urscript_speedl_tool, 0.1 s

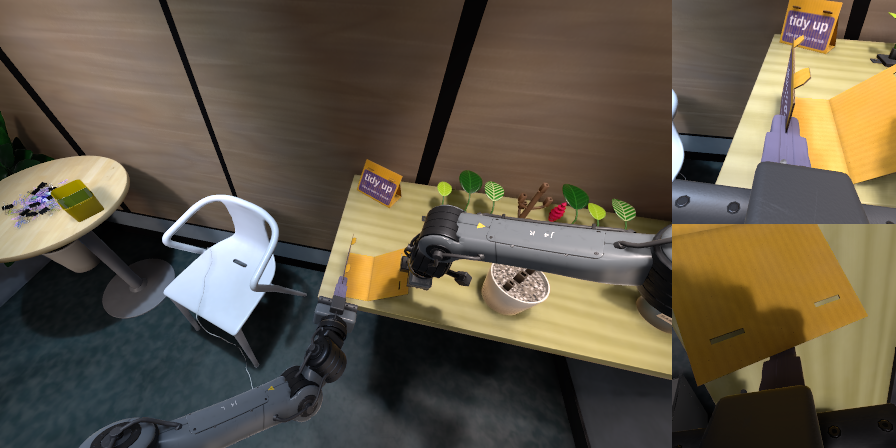R 207 645 388, 11 93 36, 21 -38 90, 0. L 16 665 371, 18 20 96, 97 12 -21, 0. Base. Camera 720, 0 75 66, 100 0 0

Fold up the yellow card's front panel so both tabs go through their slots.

speedl(in_tool([0.124, 0.028, -0.059, 0.00, 0.00, 0.00]), a=5) # right
rq_move(255) # right
speedl(in_tool([0.001, 0.024, 0.000, 0.02, 0.03, 0.40]), a=5) # left
rq_move(254) # left
set_base([0.000, 0.000, 0.00])
